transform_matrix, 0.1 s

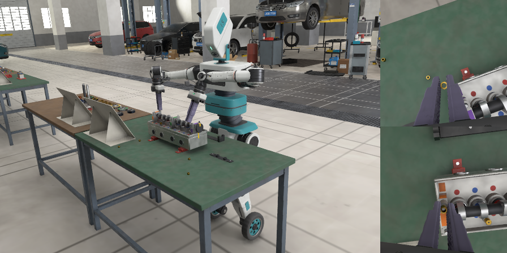R 386 -290 189, 0 1 -100, 27 96 1, 12. L 495 145 214, 42 -10 -90, -22 -98 0, 12. Base. Camera 1668 1564 763, -61 -73 -30, -76 65 -5
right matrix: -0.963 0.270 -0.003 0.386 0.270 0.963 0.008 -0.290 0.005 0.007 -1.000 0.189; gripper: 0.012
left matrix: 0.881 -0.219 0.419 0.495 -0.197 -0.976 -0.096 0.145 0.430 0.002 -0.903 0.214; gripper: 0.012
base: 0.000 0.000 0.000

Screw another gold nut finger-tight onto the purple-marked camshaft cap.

right matrix: -0.963 0.271 -0.004 0.386 0.271 0.963 0.006 -0.291 0.006 0.005 -1.000 0.189; gripper: 0.000
left matrix: 0.873 -0.270 0.407 0.453 -0.245 -0.963 -0.113 0.122 0.423 -0.001 -0.906 0.215; gripper: 0.000
